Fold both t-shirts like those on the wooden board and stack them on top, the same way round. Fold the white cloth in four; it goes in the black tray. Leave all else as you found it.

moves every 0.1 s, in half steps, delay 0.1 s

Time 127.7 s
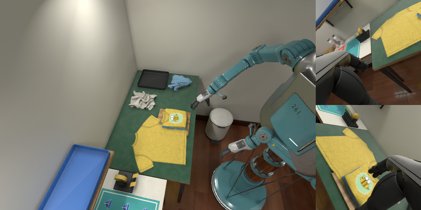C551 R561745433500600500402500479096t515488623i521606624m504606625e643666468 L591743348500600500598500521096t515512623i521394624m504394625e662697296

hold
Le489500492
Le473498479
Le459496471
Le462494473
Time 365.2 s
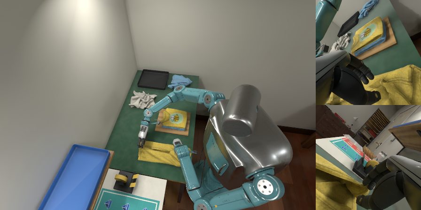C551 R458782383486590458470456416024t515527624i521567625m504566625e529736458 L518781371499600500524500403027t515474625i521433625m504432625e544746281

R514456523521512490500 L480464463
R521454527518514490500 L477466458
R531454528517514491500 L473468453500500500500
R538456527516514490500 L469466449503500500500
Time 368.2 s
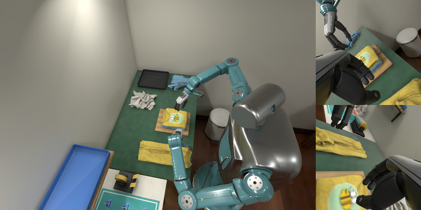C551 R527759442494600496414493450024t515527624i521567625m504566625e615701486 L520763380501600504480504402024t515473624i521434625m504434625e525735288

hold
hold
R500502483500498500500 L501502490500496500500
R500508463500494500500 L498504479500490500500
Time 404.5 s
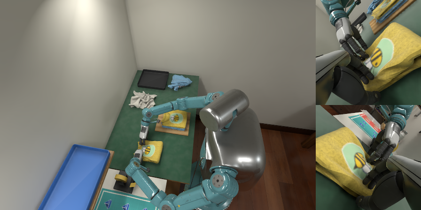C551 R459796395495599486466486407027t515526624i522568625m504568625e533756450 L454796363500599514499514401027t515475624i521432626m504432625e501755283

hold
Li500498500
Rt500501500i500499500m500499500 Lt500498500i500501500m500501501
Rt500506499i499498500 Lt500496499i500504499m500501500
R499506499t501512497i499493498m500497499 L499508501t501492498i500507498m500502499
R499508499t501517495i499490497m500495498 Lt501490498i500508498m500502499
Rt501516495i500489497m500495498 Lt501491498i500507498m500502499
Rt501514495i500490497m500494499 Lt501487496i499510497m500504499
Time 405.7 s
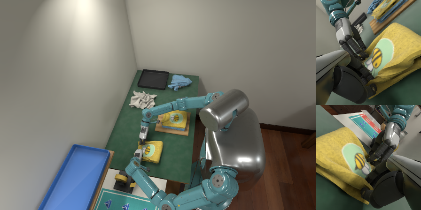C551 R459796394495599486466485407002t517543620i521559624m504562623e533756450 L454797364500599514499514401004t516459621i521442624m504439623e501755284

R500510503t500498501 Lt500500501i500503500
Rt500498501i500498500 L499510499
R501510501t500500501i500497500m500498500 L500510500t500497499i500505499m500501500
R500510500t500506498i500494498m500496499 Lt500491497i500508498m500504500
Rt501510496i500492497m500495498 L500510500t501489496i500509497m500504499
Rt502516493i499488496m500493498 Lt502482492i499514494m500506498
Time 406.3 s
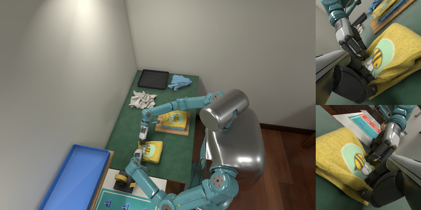C551 R459796394495599486466485407002t516541622i521558624m504560624e533756450 L454797364500599515500515401003t516460622i521443624m504441624e501755284

R501510501t502519492i499486495m500493498 L500510500t502478490i499516493m500507497
R500508500t503524488i499483493m501491497 Lt503474487i499519491m500508497
Rt503526487i499482492m501490496 Lt503474487
R500510500i499481492 L500508500t503473487i500520491m501508497
Rt504526486m500490496 L499508501
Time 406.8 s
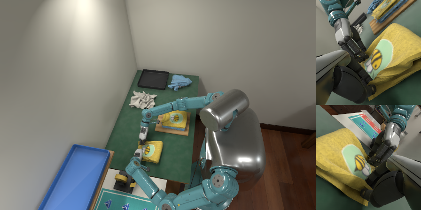C551 R459796394495599486466485407001t515542622i518557624m505558624e532756449 L454797365500599514499514401001t514460622i516444624m504443623e501755285

Lt505473486i503521491m501508497
Rt505527486i504480491m500490496 Lt505472486i502522490
Lm500509496
Rm501490496
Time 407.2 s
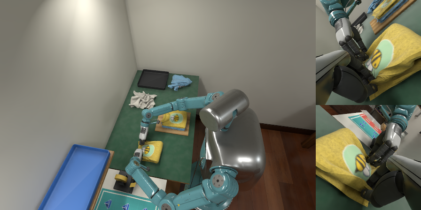C551 R459796393495599486466485407000t514542622i516557624m503557624e532756449 L454796365500599514500514401001t517460622i523444625m505443624e501755285

R500508503 Li497522490
Lt502471485m500509496
Rt505528486
L500512500m500509496
Li499523489
Rm501489495 Lt503470485m500509496
hold
Ri503479491
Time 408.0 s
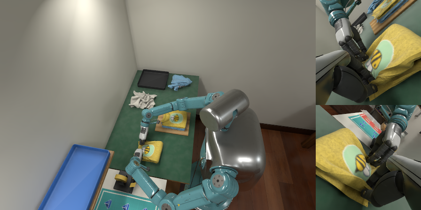C551 R459796393495599487466486407000t514542622i516557624m504558624e532756449 L454796365500599514499514401001t517460623i521445625m504444624e501755285

Lm500510496
hold
Rt503529485 Lt503469484
Li498523489
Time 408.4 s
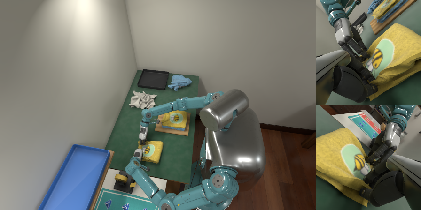C551 R459796393494599486466485407000t517542622i524556625m505557624e532756449 L454796365500599514499514401001t517460623i521445625m503445624e501755285

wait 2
R503504500 L501506499
R504496501 L501496499
R504488501 L503488497i499524488
R504480501m499488495 L503482497t504468484
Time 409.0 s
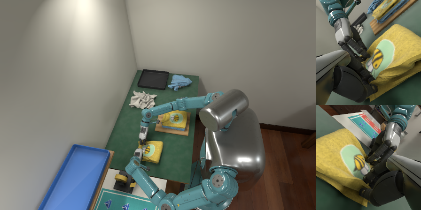C551 R459795394495599487466486407000t518542623i525556625m505558624e532756450 L454796365500599514499514401001t516460623i520445625m503445624e501755284

R504476501 L503478497m502510495
R504476501m500488495 L501476499
R501484501i495479490 L501482499m501510495
Rt503528485
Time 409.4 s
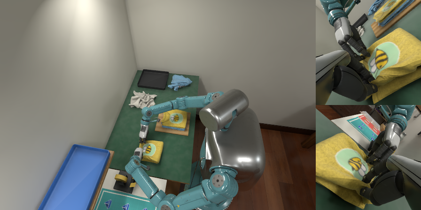C551 R460791394495599487466486407000t517544622i525556625m504555624e532754451 L455791364500599514499514401000t517460623i520444626m505445625e501754283

R500500500
Ri499477489
Rm501490495
R500500500
R500502500
R500506500497500500500 L497506500503500500500
R499512501496502501500 L496510499506500500500
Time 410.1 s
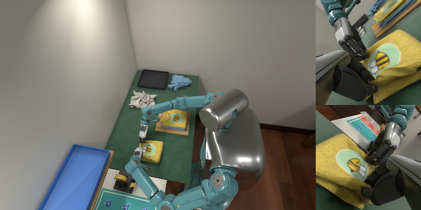C551 R460790394495599487466486407000t515544622i520557625m504554624e532754451 L455791364500599514499514401000t516460623i520444626m504445625e500753283

R497514500496502501500 L496514499506500500500
R497514500497500503500 L497512500
R497508500 L499508501503500500500
R499502501499500501500
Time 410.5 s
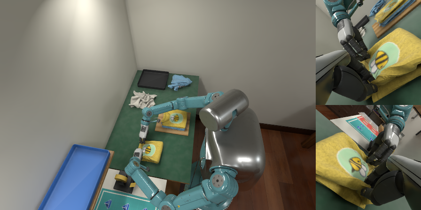C551 R459793394494599484465483408000t515544622i520557625m504554624e533756451 L454793364500599517499517401000t516460623i520444626m504445625e501755283

R500500500
hold
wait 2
Rt504527486i500478490m501491496 Lt503469484i499524488
R500500500499500499500t503515492i500487494m501498498 L500500497t502481491i500515493m501503497
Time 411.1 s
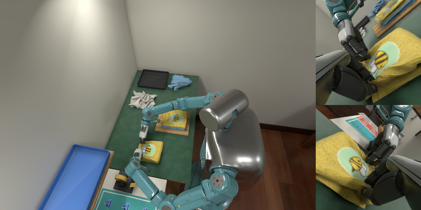C551 R459793394494598484466482408000t515544622i520557625m504554624e534756451 L454793364500598518499518402000t516460623i520444626m504445625e502755283

R500500503497500500500t501494500i501502499m500509501 L500500497503502500500t500502499i500497499m500492500
Rt500481502i502512500m500515501 Lt499516501i500487500m500486501
Rt500478503i501514501m500516502 L500502500t498518502i499485500m500486501
R500502500499500501500t500482502m500510501 L500502500t498517501i500487500
